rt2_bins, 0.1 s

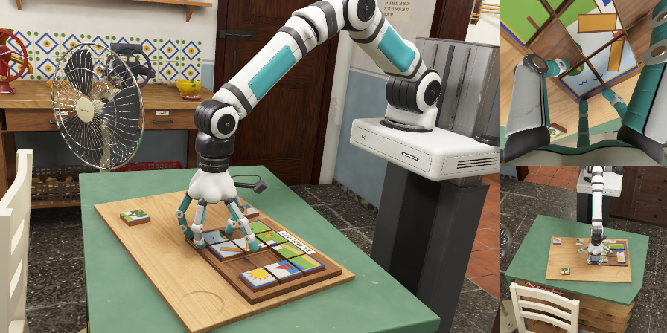R 683 102 41, -1 0 -100, 99 13 0, 72, tips 0 -47 147, 112 -36 129, 25 35 146, -26 34 147, -112 -36 129. Base. Camera 1036 915 500, -45 -83 -32, -89 45 8

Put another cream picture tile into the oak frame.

0 128 128 128 128 128 128 147 128 128 128 128 128 128 128 128 128 128 128 128 128 128 128 128 128 128
